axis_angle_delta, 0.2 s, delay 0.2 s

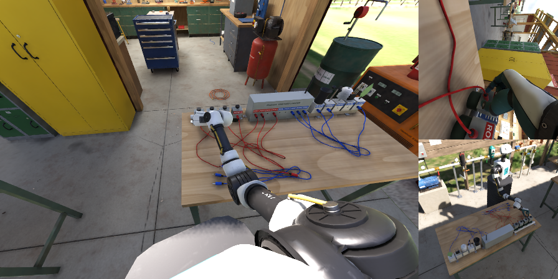R 685 -224 65, 74 -23 -63, 29 96 0, 11, tips 15 29 124, 15 65 126, 7 44 67, -10 42 59, -22 40 54. Base. Head -22 48. Camera 72 -33 635, 61 -25 -75, -37 -93 0

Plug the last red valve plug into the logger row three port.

position: -3.0 -0.8 1.5; rotation: 0.04 0.05 -1.00 2.7; gripper: 1.1; thumb: 0.0 0.0 0.0; index: 0.0 0.0 0.0; middle: -0.1 0.0 0.5; ring: 0.0 -0.1 0.6; little: 0.0 -0.1 0.5
